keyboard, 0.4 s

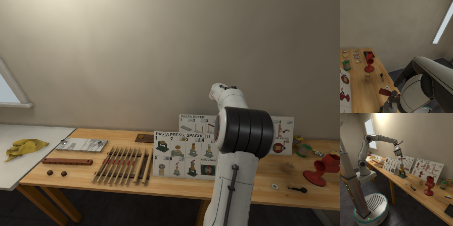R 448 466 562, 39 91 16, 61 -12 -78, 16, tips 22 40 177, 21 93 178, 9 62 105, -14 57 94, -30 55 85. Base. Camera 813, 0 53 85, 100 0 0

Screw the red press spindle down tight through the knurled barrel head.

> a1 r2 w6 k8 q14 l1 x1 index 1 0 0 middle -1 0 1
